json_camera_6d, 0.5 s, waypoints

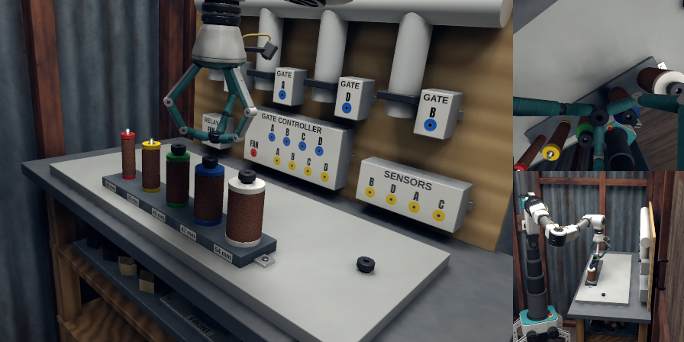R -69 -32 689, -7 94 33, -26 30 -92, 21, tips 0 -16 166, 15 9 167, -15 9 167. Base. Camera 1196, 7 -94 -32
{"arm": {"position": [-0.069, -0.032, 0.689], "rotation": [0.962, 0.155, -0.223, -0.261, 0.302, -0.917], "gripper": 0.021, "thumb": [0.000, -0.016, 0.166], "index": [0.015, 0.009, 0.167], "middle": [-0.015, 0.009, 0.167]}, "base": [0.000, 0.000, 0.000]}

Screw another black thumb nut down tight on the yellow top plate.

{"arm": {"position": [-0.174, -0.058, 0.737], "rotation": [0.895, -0.078, 0.438, 0.438, 0.328, -0.837], "gripper": 0.006, "thumb": [0.000, -0.011, 0.163], "index": [0.008, 0.005, 0.163], "middle": [-0.008, 0.004, 0.163]}, "base": [0.000, 0.001, 0.000]}
